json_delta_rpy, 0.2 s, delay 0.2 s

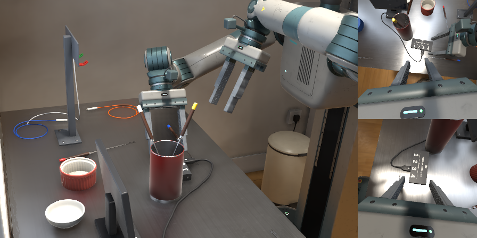R 614 149 27, 2 54 -84, 100 -3 0, 83. L 493 212 182, 41 11 -91, 30 -96 2, 50. Camera 969 1206 650, -31 -85 -43, -95 32 5

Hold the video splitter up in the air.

{"right": {"position": {"x": -16.0, "y": -17.5, "z": 19.7}, "grip": 0.69}}
